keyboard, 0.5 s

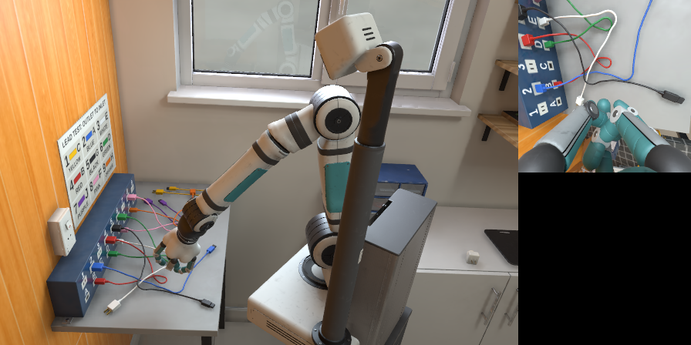R -210 812 918, -38 89 27, 36 41 -84, 21, tips 0 24 108, -23 9 81, 14 18 147, 4 -8 128, -21 -7 147. Base. Camera 944, 3 48 88, 100 -5 0

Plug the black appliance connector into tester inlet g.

> d25 f18 s10 k7 e37 l9 z7
